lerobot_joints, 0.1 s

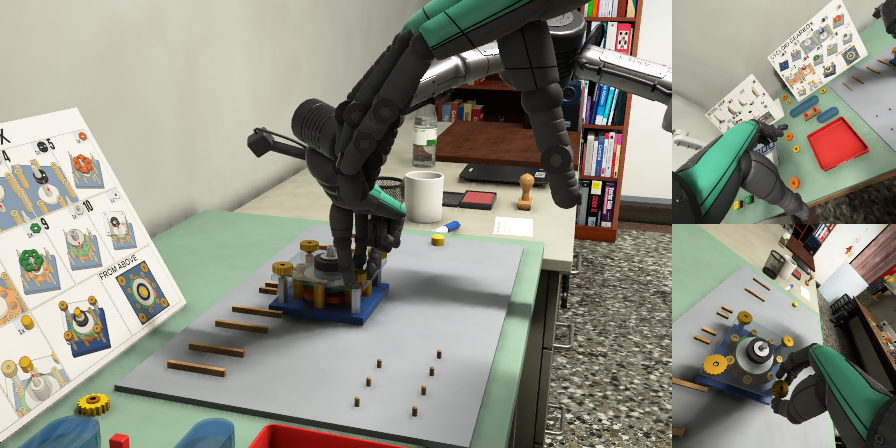R joints 126 20 -118 78 -81 108 -22, 571 -168 77, 0 1 -100, -29 -96 -1, 24, tips 13 25 125, 24 66 126, 6 63 125, -10 41 57, -22 41 52. L joints 114 82 -50 126 93 -101 43, 424 292 307, 0 0 -100, -100 0 0, 96, tips 15 12 123, 21 -106 124, 4 -106 125, -13 -107 122, -28 -104 102. Torso joints 129. Base. Camera 401 732 408, 21 -94 -28, -98 -22 1
{"right_j1.pos": 125.6, "right_j2.pos": 19.8, "right_j3.pos": -117.7, "right_j4.pos": 78.1, "right_j5.pos": -81.1, "right_j6.pos": 108.0, "right_j7.pos": -22.5, "right_grip.pos": 25, "right_thumb_x.pos": 13.1, "right_thumb_y.pos": 25.1, "right_thumb_z.pos": 124.7, "right_index_x.pos": 24.0, "right_index_y.pos": 65.9, "right_index_z.pos": 125.6, "right_middle_x.pos": 5.6, "right_middle_y.pos": 62.8, "right_middle_z.pos": 125.2, "right_ring_x.pos": -9.9, "right_ring_y.pos": 41.2, "right_ring_z.pos": 56.5, "right_little_x.pos": -22.1, "right_little_y.pos": 40.6, "right_little_z.pos": 51.6, "left_j1.pos": 113.9, "left_j2.pos": 81.6, "left_j3.pos": -50.3, "left_j4.pos": 126.1, "left_j5.pos": 92.7, "left_j6.pos": -100.8, "left_j7.pos": 43.3, "left_grip.pos": 100, "left_thumb_x.pos": 15.1, "left_thumb_y.pos": 12.0, "left_thumb_z.pos": 123.1, "left_index_x.pos": 21.1, "left_index_y.pos": -105.7, "left_index_z.pos": 124.2, "left_middle_x.pos": 4.0, "left_middle_y.pos": -106.2, "left_middle_z.pos": 125.3, "left_ring_x.pos": -12.5, "left_ring_y.pos": -106.9, "left_ring_z.pos": 121.6, "left_little_x.pos": -28.1, "left_little_y.pos": -104.4, "left_little_z.pos": 102.2, "t1.pos": 129.2, "forward.pos": 0.0, "left.pos": 0.0, "turn_left.pos": 0.0}

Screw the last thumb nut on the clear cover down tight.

{"right_j1.pos": 130.3, "right_j2.pos": 24.5, "right_j3.pos": -120.2, "right_j4.pos": 91.4, "right_j5.pos": -90.8, "right_j6.pos": 99.5, "right_j7.pos": -38.5, "right_grip.pos": 31, "right_thumb_x.pos": 13.6, "right_thumb_y.pos": 23.4, "right_thumb_z.pos": 124.7, "right_index_x.pos": 23.9, "right_index_y.pos": 68.3, "right_index_z.pos": 125.5, "right_middle_x.pos": 5.6, "right_middle_y.pos": 65.7, "right_middle_z.pos": 125.1, "right_ring_x.pos": -10.1, "right_ring_y.pos": 41.8, "right_ring_z.pos": 56.3, "right_little_x.pos": -21.0, "right_little_y.pos": 40.8, "right_little_z.pos": 51.3, "left_j1.pos": 113.9, "left_j2.pos": 81.6, "left_j3.pos": -50.3, "left_j4.pos": 126.1, "left_j5.pos": 92.7, "left_j6.pos": -100.8, "left_j7.pos": 43.4, "left_grip.pos": 100, "left_thumb_x.pos": 15.1, "left_thumb_y.pos": 12.0, "left_thumb_z.pos": 123.1, "left_index_x.pos": 21.1, "left_index_y.pos": -105.7, "left_index_z.pos": 124.2, "left_middle_x.pos": 4.0, "left_middle_y.pos": -106.2, "left_middle_z.pos": 125.3, "left_ring_x.pos": -12.5, "left_ring_y.pos": -106.9, "left_ring_z.pos": 121.6, "left_little_x.pos": -28.1, "left_little_y.pos": -104.4, "left_little_z.pos": 102.2, "t1.pos": 129.3, "forward.pos": 0.0, "left.pos": 0.0, "turn_left.pos": 0.0}
